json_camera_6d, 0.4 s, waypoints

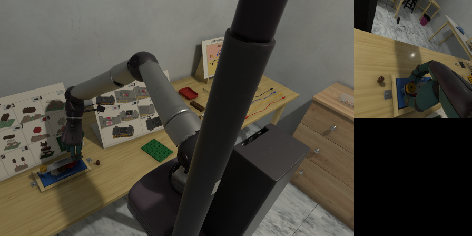R -408 143 1008, -14 78 62, 10 63 -77, 37, tips 15 21 124, 24 73 125, 6 73 125, -10 41 60, -22 40 54. Base. Camera 1621, 14 -78 -61
{"arm": {"position": [-0.408, 0.143, 1.008], "rotation": [0.985, 0.045, 0.164, 0.099, 0.629, -0.771], "gripper": 0.037, "thumb": [0.015, 0.021, 0.124], "index": [0.024, 0.073, 0.125], "middle": [0.006, 0.073, 0.125], "ring": [-0.010, 0.041, 0.060], "little": [-0.022, 0.040, 0.054]}, "base": [0.000, 0.000, 0.000]}

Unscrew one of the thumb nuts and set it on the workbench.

{"arm": {"position": [-0.406, 0.142, 1.009], "rotation": [0.534, 0.577, -0.618, -0.834, 0.237, -0.499], "gripper": 0.037, "thumb": [0.015, 0.021, 0.124], "index": [0.023, 0.073, 0.125], "middle": [0.006, 0.072, 0.125], "ring": [-0.010, 0.041, 0.064], "little": [-0.022, 0.040, 0.057]}, "base": [0.000, 0.000, 0.000]}
